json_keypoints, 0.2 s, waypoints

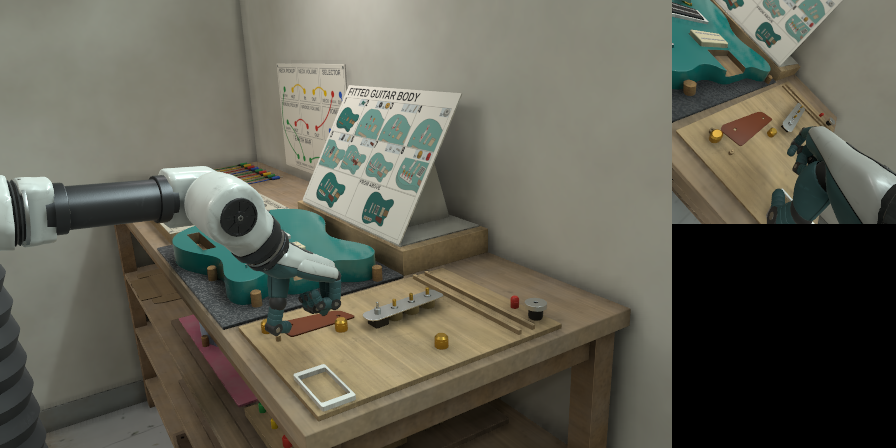R 425 -534 902, 2 0 -100, 100 6 2, 32, tips 16 15 108, 16 79 109, 6 44 74, -10 40 66, -22 39 59. Base. Camera 20 -1156 1272, 57 76 -30, 78 -62 -7
{"arm": {"points": [423.0, -534.2, 1021.6, 399.4, -535.2, 901.1, 450.9, -532.3, 902.1], "thumb": [15.6, 14.8, 108.0], "index": [15.5, 79.3, 109.0], "middle": [6.2, 43.6, 74.4], "ring": [-10.1, 40.4, 66.4], "little": [-21.7, 39.5, 59.4]}, "base": [0.0, 0.0, 0.000]}

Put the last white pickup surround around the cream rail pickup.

{"arm": {"points": [396.1, -601.2, 989.8, 371.3, -596.7, 869.6, 422.1, -606.0, 869.9], "thumb": [16.2, 14.4, 109.2], "index": [15.3, 79.3, 109.0], "middle": [6.3, 43.7, 74.2], "ring": [-10.2, 39.7, 66.0], "little": [-21.4, 39.4, 59.1]}}
